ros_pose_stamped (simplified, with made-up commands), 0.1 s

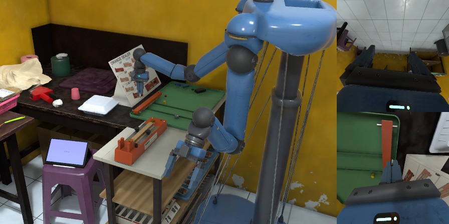R 651 -300 117, 0 -1 -100, 100 7 0, 5. L 227 543 198, 23 52 -82, -91 41 0, 94. Base. Camera 35 1485 932, 22 -87 -45, -97 -25 2
right_pose: {position: {x: 0.6506, y: -0.3003, z: 0.1171}, orientation: {x: 0.681, y: 0.732, z: -0.003, w: 0.003}}
right_gripper: {position: 0.0054}
left_pose: {position: {x: 0.2275, y: 0.5434, z: 0.1981}, orientation: {x: -0.520, y: 0.801, z: 0.160, w: 0.249}}
left_gripper: {position: 0.0940}
base: {forward: 0.0000, left: 0.0000, turn_left: 0.000}

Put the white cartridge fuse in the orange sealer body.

right_pose: {position: {x: 0.6562, y: -0.2472, z: 0.1197}, orientation: {x: 0.681, y: 0.732, z: -0.001, w: 0.002}}
right_gripper: {position: 0.0060}
left_pose: {position: {x: 0.2274, y: 0.5436, z: 0.1979}, orientation: {x: -0.520, y: 0.801, z: 0.160, w: 0.249}}
base: {forward: 0.0000, left: -0.0001, turn_left: 0.000}
